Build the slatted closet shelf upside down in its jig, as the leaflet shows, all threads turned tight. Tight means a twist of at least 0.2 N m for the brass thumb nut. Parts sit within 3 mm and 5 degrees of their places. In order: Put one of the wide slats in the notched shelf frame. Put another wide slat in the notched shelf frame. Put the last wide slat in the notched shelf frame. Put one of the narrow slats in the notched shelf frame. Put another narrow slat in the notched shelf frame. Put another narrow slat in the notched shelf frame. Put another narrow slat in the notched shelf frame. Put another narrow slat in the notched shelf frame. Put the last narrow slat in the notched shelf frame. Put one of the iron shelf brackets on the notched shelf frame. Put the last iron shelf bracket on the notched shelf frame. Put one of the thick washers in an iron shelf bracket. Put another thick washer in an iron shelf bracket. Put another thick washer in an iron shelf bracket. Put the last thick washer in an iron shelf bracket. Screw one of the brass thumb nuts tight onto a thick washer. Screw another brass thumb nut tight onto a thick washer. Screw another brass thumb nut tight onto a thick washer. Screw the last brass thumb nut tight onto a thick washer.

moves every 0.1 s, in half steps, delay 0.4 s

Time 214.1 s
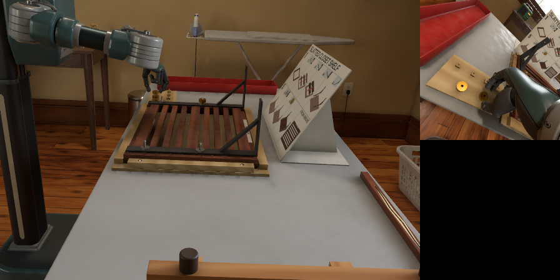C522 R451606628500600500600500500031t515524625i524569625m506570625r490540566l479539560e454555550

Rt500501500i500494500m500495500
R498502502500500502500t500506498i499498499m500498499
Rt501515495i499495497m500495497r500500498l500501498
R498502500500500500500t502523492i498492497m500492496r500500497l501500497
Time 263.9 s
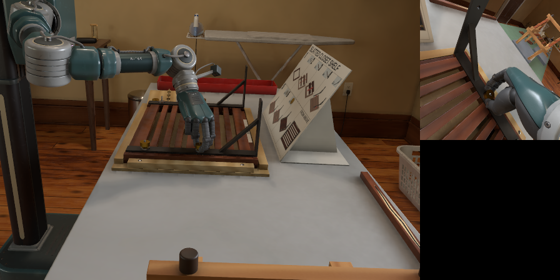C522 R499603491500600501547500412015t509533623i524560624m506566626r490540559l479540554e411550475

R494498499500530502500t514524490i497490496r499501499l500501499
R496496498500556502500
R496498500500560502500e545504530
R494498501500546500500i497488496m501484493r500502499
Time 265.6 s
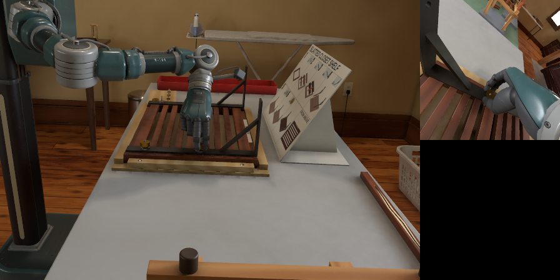C522 R500603490500600500483500402007t524540621i524558624m505565625r490543555l478542550e425553486

Rm499487495
Rt491508497i499491497
Rm500486494
hold
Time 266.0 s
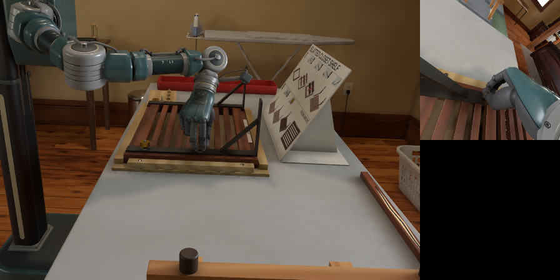C522 R500603488500600500470500405000t528551618i523556623m506560625r490543555l478542550e427553487

Rt492505497i498493497m499488494r500500501l500500501
Rt490493502i499501499m499496497r500500503
Rt490479506i501509502m500505500r500499505l501498504
Rt489474507i501512502m500508500r500498505l501498505
Rt488470507i500511501m500508500r500499504
Rt485468506i500505500m500504500
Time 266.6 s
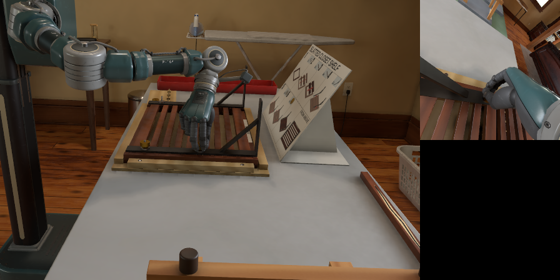C522 R500603488500600499470500405000t528551618i523556624m506561625r490543557l478542551e427553487

Rt481467506r500500502l500500502
Rt481475502r500500502
R500492498t495500500i500501500r500500502l500500502
R501474492t503510499r500500502l500500502
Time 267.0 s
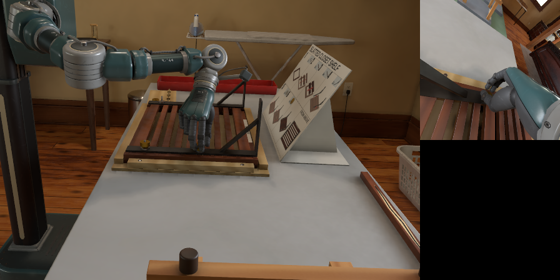C522 R499602489500600500470500405021t526533622i524569625m506569625r490542562l479540556e428553488

R500460502500488500500t505512500r500499501
R492458523500470500500t504507500r500499501
R483466550500448500500r500499501e471482473
R477474573500432498500l501499501e467480469
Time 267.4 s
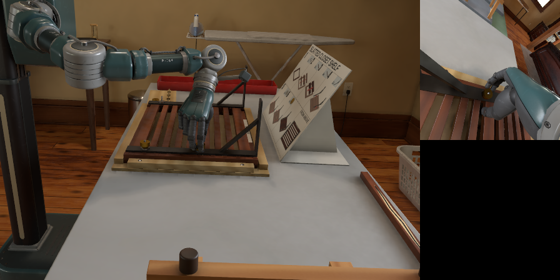C522 R499601490499600500471500404037t511517625i524569625m506569625r490541565l478540558e428553488

R472480589498420498500
R467488600498416500500
R466490606500416500500
R462492610500416502500
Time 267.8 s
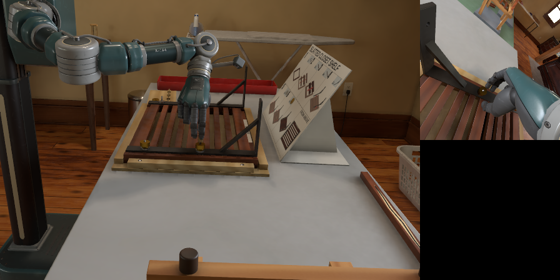C522 R497595495499600500495500400030t515524625i524570625m506569625r490540566l478540559e425550485

R459492617500414502500
R457496621500414502500e487494489
R456498625502414500500
R454498629502416500500
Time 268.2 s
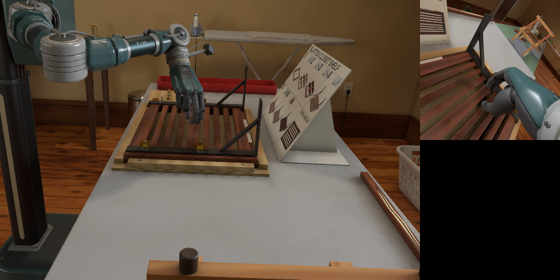C522 R490592518500600499557499418030t515524625i524570625m506569625r490540566l479539560e418548479

R453500633502416502500
R453502633500418502500
R453504633500420500500e533504525
R451506633502422500500
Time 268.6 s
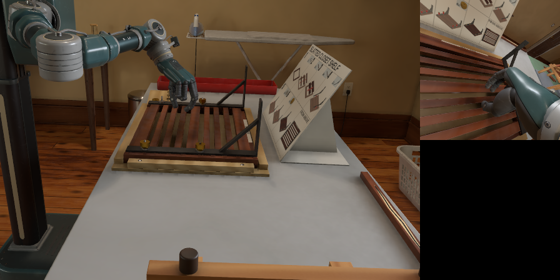C522 R481592542500600499593500464030t515524625i524570625m506569625r490540566l479539560e417548478

R451508633502426502500
R451510633502428502500
R451514633502430502500e556514559
R451518633502432500500e557516569
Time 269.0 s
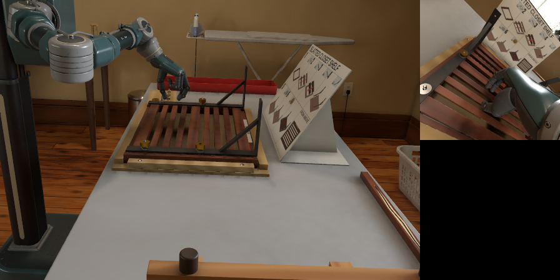C522 R471593568500600499598500519030t515524625i524570625m506569625r490540566l479539560e424549484

R452526629500436500500e558518577
R454534623500440500500e552524581
R462542600500452502500e539524571
R475544569502470502500
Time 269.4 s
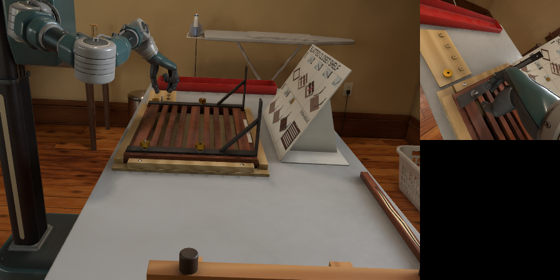C522 R461595594500600499577500563030t515524625i524570625m506569625r490540566l479539560e436552496

R487536535502486500500
hold
hold
hold
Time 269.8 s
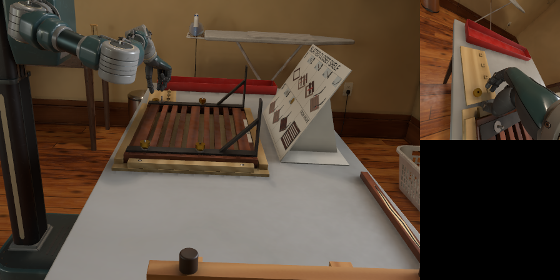C522 R453603615499600499552501586030t515524625i524570625m506569625r490540566l479539560e444557511

hold
hold
hold
R500516500
